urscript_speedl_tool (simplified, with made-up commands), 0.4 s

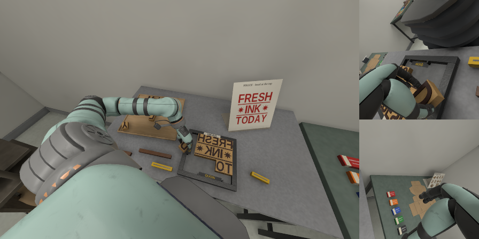R 473 13 64, 0 100 0, 97 0 25, 81, tips 13 -10 103, 18 89 104, 3 90 105. L 14 517 254, -1 100 0, -72 -1 70, 20, tips 13 -17 104, 13 -61 105, 6 -38 53. Base. Head 35 50. Camera 1473, -2 78 62, 100 2 0

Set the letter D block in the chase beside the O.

right: speedl(in_tool([-0.001, 0.001, 0.000, 0.00, 0.00, 0.00]), a=5)
right: rq_move(0)
right: set_thumb([0.000, 0.000, 0.000])
right: set_index([0.000, 0.000, 0.000])
right: set_middle([0.000, 0.000, 0.000])
left: speedl(in_tool([-0.029, -0.191, 0.025, 0.00, 0.01, -0.72]), a=5)
left: rq_move(242)
left: set_thumb([0.000, 0.000, 0.000])
left: set_index([0.000, 0.000, 0.000])
left: set_middle([0.000, 0.000, 0.000])
set_base([0.000, 0.000, 0.000])
set_head([0.00, 0.00])
